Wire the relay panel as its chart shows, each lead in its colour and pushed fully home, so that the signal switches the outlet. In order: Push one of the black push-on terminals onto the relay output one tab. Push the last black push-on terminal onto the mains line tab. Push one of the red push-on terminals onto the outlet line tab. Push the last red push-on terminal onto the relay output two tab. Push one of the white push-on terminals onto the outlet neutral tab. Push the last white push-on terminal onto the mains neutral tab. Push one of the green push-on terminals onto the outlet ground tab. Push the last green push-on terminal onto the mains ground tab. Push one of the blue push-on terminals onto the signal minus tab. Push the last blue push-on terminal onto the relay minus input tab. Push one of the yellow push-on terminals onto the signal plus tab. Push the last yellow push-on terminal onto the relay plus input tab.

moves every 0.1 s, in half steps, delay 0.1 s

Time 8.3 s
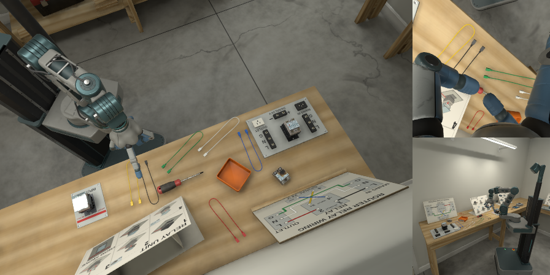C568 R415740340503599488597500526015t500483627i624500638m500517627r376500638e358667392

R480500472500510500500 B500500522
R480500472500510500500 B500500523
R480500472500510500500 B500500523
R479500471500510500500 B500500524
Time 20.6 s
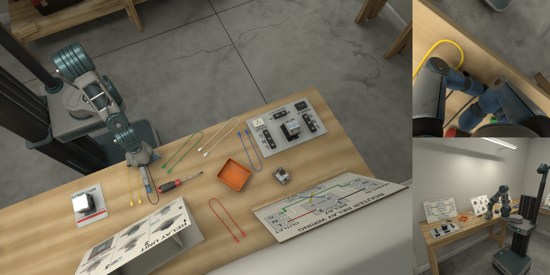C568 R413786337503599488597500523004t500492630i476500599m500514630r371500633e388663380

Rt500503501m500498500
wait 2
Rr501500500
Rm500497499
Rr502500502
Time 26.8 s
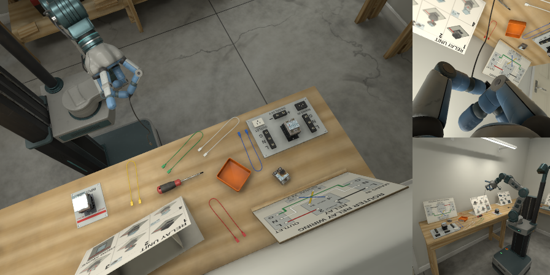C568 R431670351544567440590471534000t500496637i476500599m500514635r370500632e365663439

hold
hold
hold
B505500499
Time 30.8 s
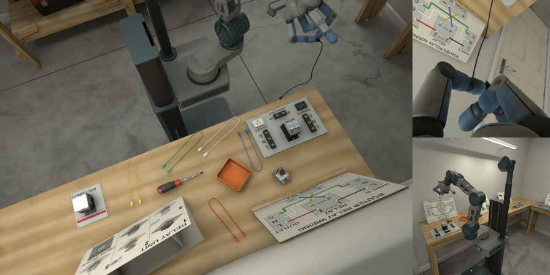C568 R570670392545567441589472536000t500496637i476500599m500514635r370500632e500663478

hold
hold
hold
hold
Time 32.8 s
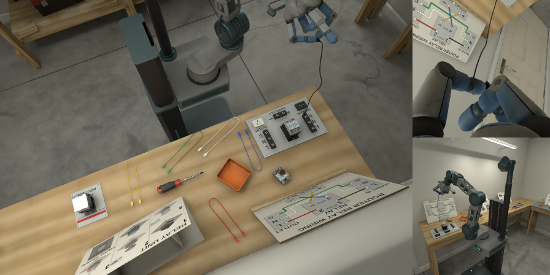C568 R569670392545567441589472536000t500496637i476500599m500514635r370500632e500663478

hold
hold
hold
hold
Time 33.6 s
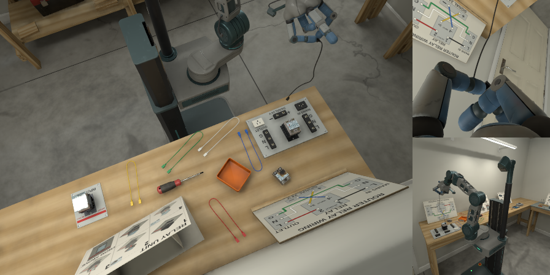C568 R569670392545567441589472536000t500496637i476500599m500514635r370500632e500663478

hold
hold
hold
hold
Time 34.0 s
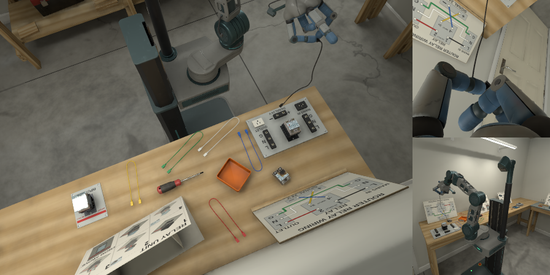C568 R569670392545567441589472536000t500496637i476500599m500514635r370500632e500663478

hold
hold
hold
hold
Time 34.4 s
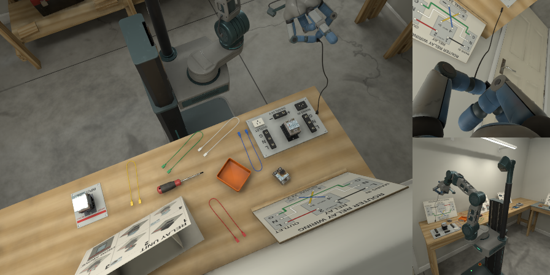C568 R569670392545567441589472536000t500496637i476500599m500514635r370500632e500663478

hold
hold
hold
hold
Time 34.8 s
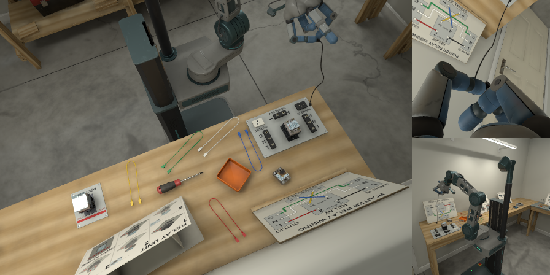C568 R569670392545567441589472536000t500496637i476500599m500514635r370500632e500663478

hold
hold
hold
hold
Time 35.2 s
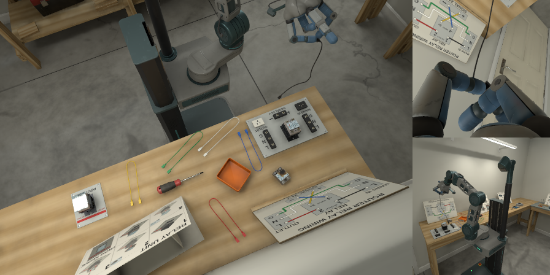C568 R569670392545567441589472536000t500496637i476500599m500514635r370500632e500663478

hold
hold
hold
hold
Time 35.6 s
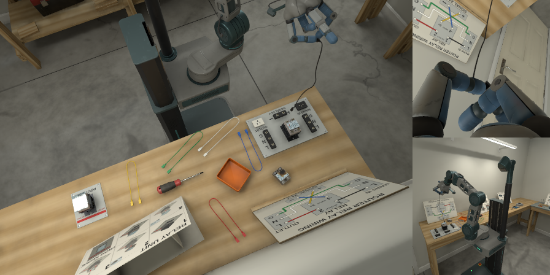C568 R569670392545567441589472536000t500496637i476500599m500514635r370500632e500663478

hold
hold
hold
hold
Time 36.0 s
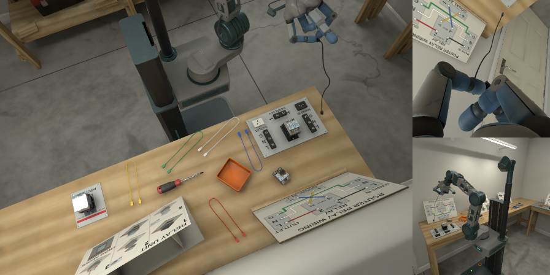C568 R569670392545567441589472536000t500496637i476500599m500514635r370500632e500663478

hold
hold
hold
hold
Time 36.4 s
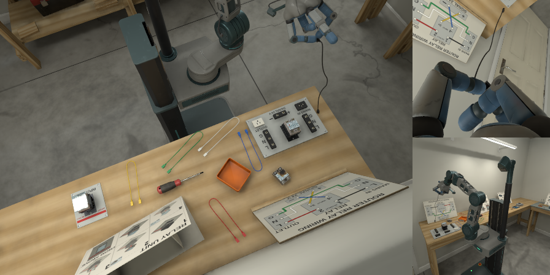C568 R569670392545567441589472536000t500496637i476500599m500514635r370500632e500663478

hold
hold
hold
hold
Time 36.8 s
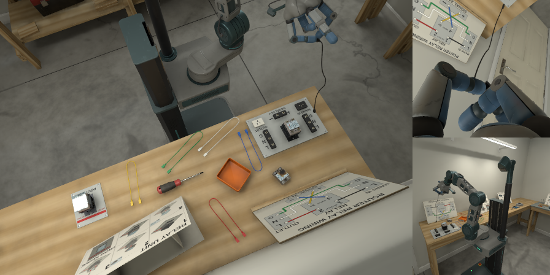C568 R569670392545567441589472536000t500496637i476500599m500514635r370500632e500663478

hold
hold
hold
hold
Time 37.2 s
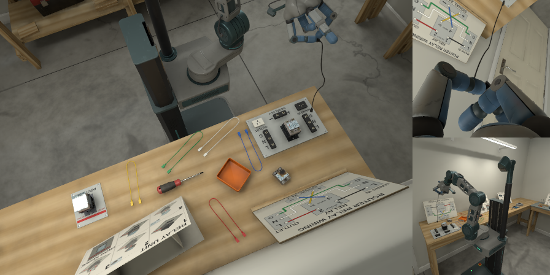C568 R569670392545567441589472536000t500496637i476500599m500514635r370500632e500663478

hold
hold
hold
hold
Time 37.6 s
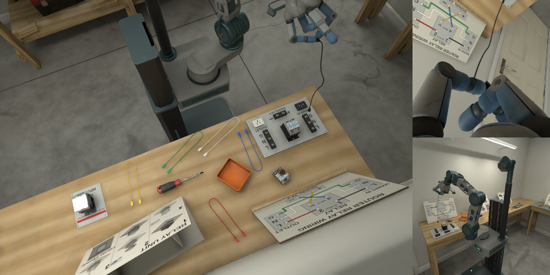C568 R569670392545567441589472536000t500496637i476500599m500514635r370500632e500663478

hold
hold
hold
hold
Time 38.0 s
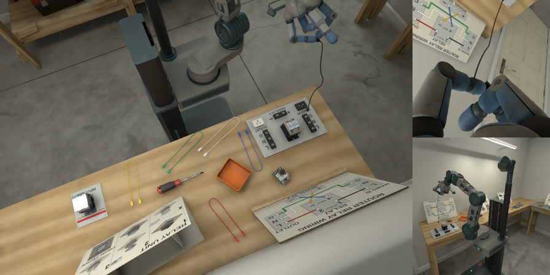C568 R569670392545567441589472536000t500496637i476500599m500514635r370500632e500663478

hold
hold
hold
hold
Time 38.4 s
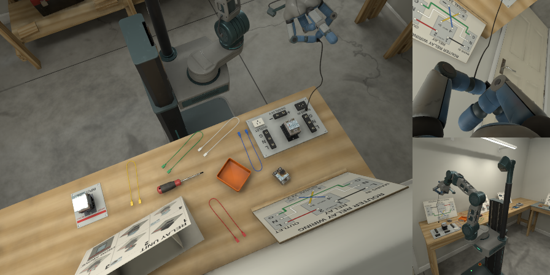C568 R569670392545567441589472536000t500496637i476500599m500514635r370500632e500663478

hold
hold
hold
hold
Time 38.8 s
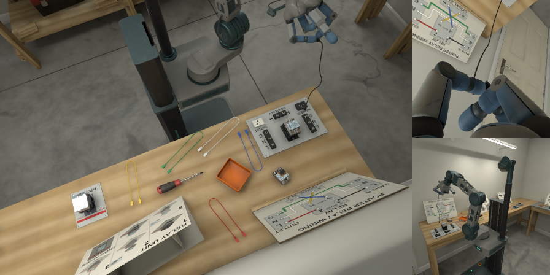C568 R569670392545567441589472536000t500496637i476500599m500514635r370500632e500663478

hold
hold
hold
hold
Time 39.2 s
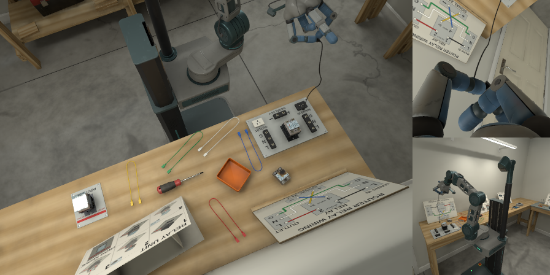C568 R569670392545567441589472536000t500496637i476500599m500514635r370500632e500663478

hold
hold
hold
hold
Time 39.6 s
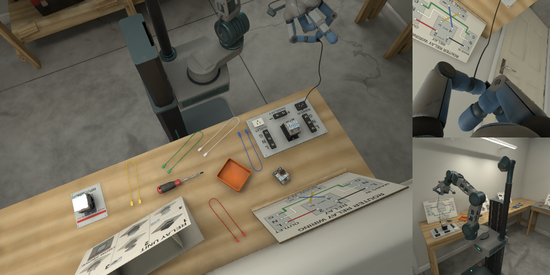C568 R569670392545567441589472536000t500496637i476500599m500514635r370500632e500663478

hold
hold
hold
hold
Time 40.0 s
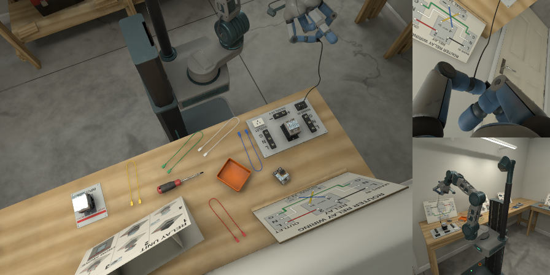C568 R569670392545567441589472536000t500496637i476500599m500514635r370500632e500663478

hold
hold
hold
hold
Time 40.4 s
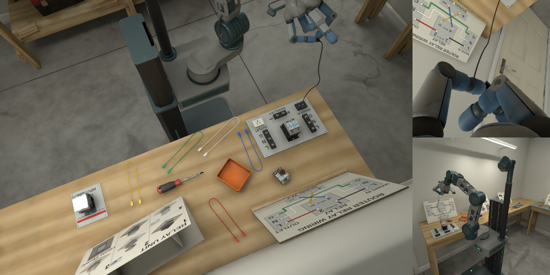C568 R569670392545567441589472536000t500496637i476500599m500514635r370500632e500663478

hold
hold
hold
hold
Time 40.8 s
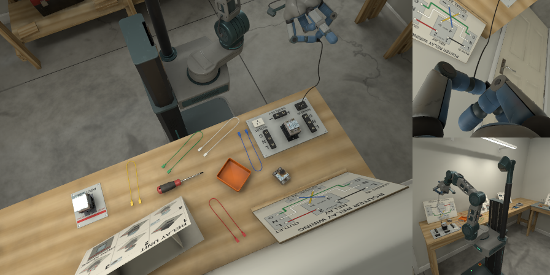C568 R569670392545567441589472536000t500496637i476500599m500514635r370500632e500663478

hold
hold
hold
hold
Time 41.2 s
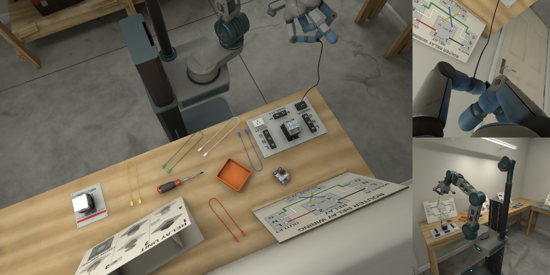C568 R569670392545567441589472536000t500496637i476500599m500514635r370500632e500663478

hold
R503508488
R509518473500500503500
R519534449501500504500
R525548432501500504500
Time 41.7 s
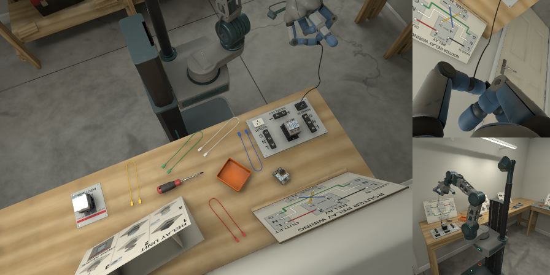C568 R570672389545567441589472536000t500496637i476500599m500514635r370500632e502663477

R528556419499500506500
R531560414501500507500
R530562412501500507500
R529562411499500506500
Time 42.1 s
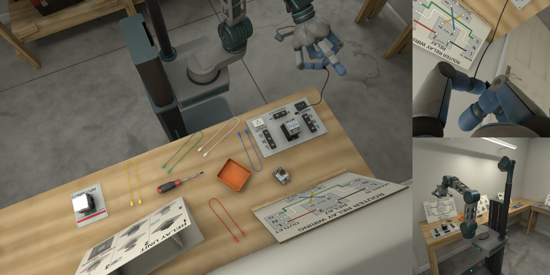C568 R576683373541570441590476536000t500496637i476500599m500514635r370500632e510662467

R528564414499500506500
R527566422499500506500
R522574441499500506500
R515582468499500506500
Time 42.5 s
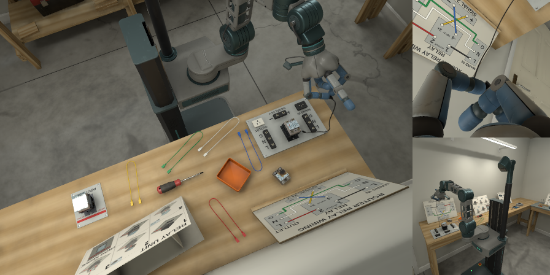C568 R582697356538572442592481535000t500496637i476500599m500514635r370500632e518662453

R505590503499500506500
R499594534499500506500
R494592556498500507500
R491588569499500508500
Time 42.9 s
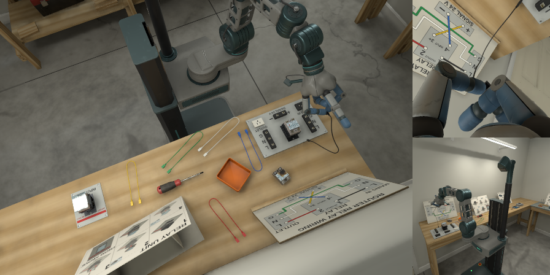C568 R583715354535574442592484535000t500496637i476500599m500514635r370500632e520662451

R487584574501500507500
R484584574501500507500
R482582573502500509500
R479582573502500509500
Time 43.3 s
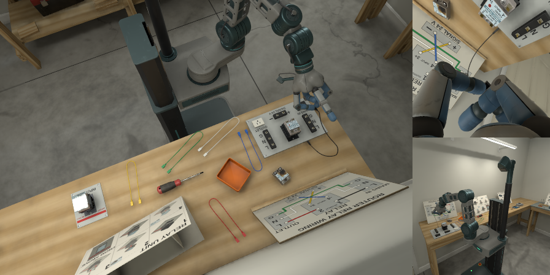C568 R581734369531575442593489536000t500496637i476500599m500514635r370500632e517662459

R476580573502500509500
R472580574502500509500
R472580574501500507500
R470578575501500507500
